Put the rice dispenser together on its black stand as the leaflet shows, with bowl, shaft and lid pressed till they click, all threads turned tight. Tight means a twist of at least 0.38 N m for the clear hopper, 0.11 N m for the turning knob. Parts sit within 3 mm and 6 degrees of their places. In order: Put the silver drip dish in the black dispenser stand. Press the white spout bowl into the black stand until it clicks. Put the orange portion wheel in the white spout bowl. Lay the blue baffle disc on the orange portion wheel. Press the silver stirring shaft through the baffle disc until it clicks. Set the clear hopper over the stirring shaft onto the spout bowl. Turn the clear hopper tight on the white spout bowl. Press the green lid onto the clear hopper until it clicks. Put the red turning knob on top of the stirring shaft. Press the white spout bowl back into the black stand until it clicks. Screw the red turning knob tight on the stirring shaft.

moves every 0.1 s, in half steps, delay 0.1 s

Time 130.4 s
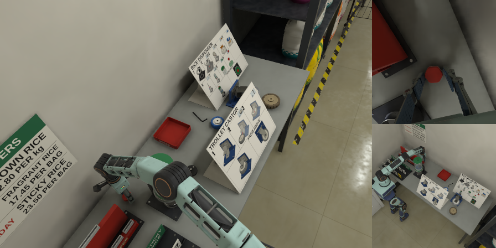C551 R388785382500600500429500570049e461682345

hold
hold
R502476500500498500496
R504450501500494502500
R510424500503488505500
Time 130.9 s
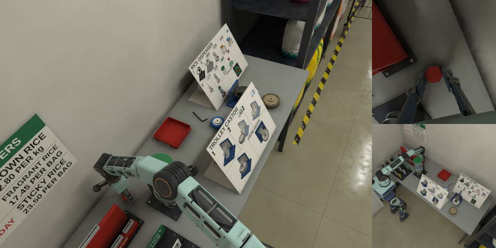C551 R388783382500600500428499570044e461681345

R516408499507480507500
R523394499509474508500
R525392499511470508500
R526392501513468509500
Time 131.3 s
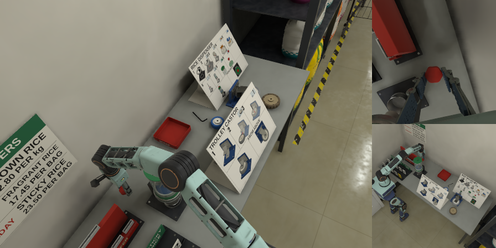C551 R392764382494600505420493559044e470663343

R527392499513466507500
R529392500511466504500
R531394500510464502500
R533394499509464498500e553454482
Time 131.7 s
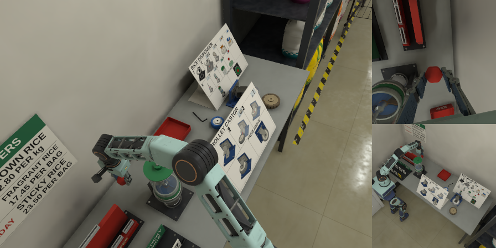C551 R398741382487598512408483536044e483646338

R537394497507464495500
R543398499502464490500
R549402498498464487500
R560412496497466487500
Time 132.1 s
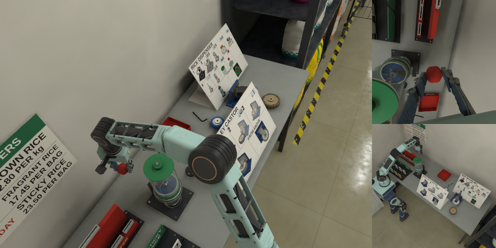C551 R406717381486598513401485509044e493636334

R571418492493466486500
R586430489491468486500
R594446489490470488500
R597466487490474490500
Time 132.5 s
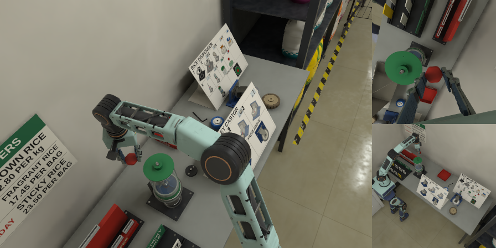C551 R421700380494600507401495484044e501631331

R591482486491478492500
R565506491495486495500
R536522495
R513520498498498498500
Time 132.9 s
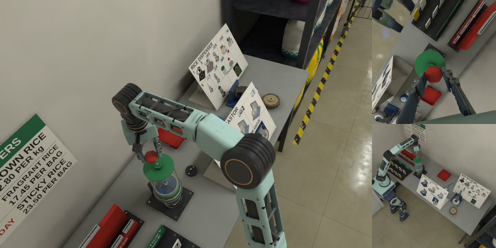C551 R440695377498600501405498468044e512626325

hold
R502502500
hold
R500502500
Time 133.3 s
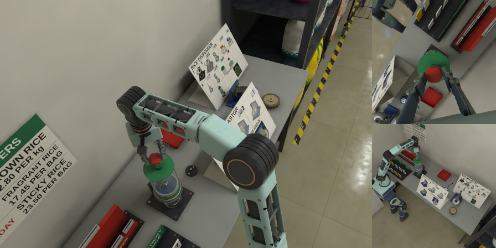C551 R441698377499600500406499467044e512625325

R500504502
R500508502
R499512504
R499512504
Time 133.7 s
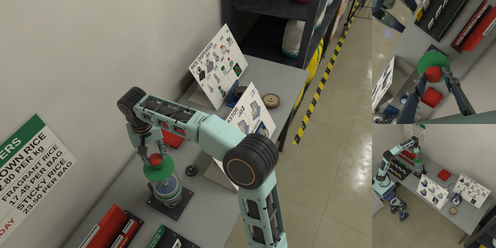C551 R441699377499600500406499467044e512626325

R500510502
R500510500
R500512500
R500512500
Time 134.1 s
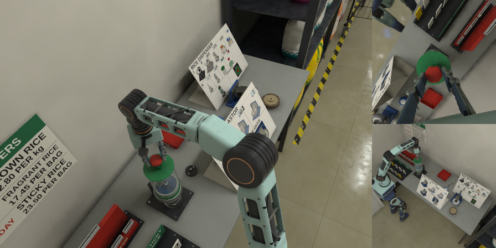C551 R441702377499600500406499467044e512626326

R500500500
hold
hold
hold
hold
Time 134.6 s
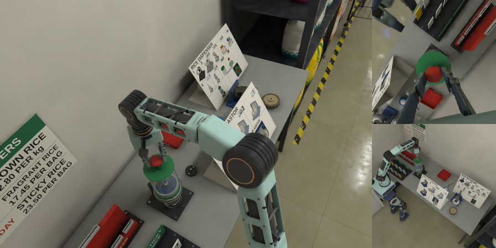C551 R441702377499600500406499467044e512626326

hold
R502500502500508500500
R502500502500546500500
R502500502498588500500
R502500502498608500500
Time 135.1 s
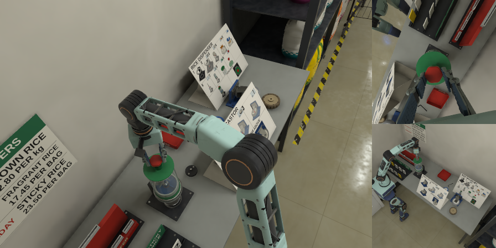C551 R441702377499600500400499490044e512626325

R502500500498610500500
R502500500498610498500
R502502500498612498500
R502502500496612497500
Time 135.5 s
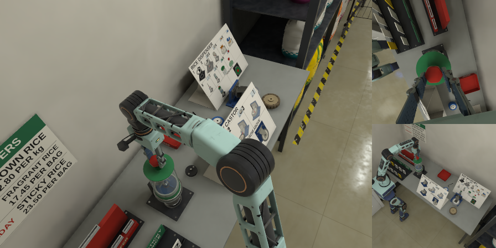C551 R442702377499600501426499567044e509624321

R502502502496610497500
R500502502496610499500
R500502502496612499500
R500502500496612499500e492502500
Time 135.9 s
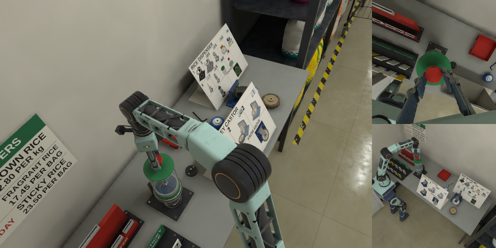C551 R442702377499600501499499600044e506623317

R500502498496604499500
R500504498496566499500
hold
R498504500
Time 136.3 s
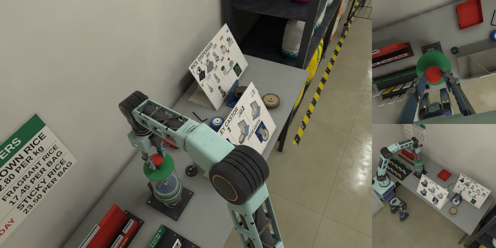C551 R442702377500600501556499583044e505623316

hold
R500500500500500500500
hold
hold
hold
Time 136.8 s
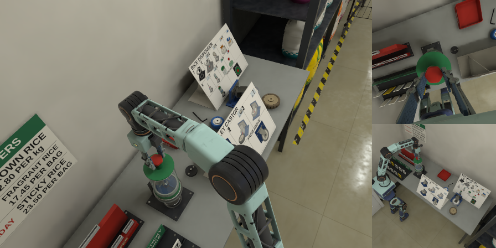C551 R442702377500600501557499582044e505623316

R500500500500500500512
hold
hold
hold
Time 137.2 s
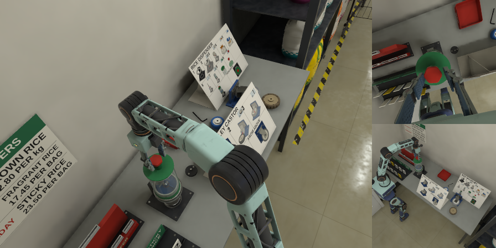C551 R442702377500600501557499582056e505623316

hold
hold
R498480500498498502540
R496460497500500500540
R495452485504506499540
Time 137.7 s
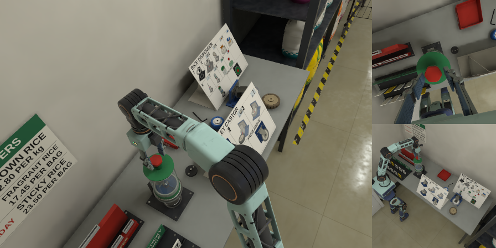C551 R442699377499600500556500583059e505623316

R490454467511512498540
R484474450517520495540
R480498437522526494540
R478516436523528497531
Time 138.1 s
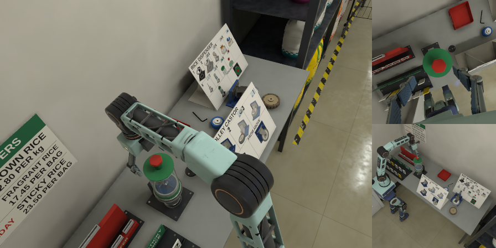C551 R439692369502599510566491575111e506620309

R479522441525528499500
R482528447524526501500
R483534454524526501500
R486540460526526503500
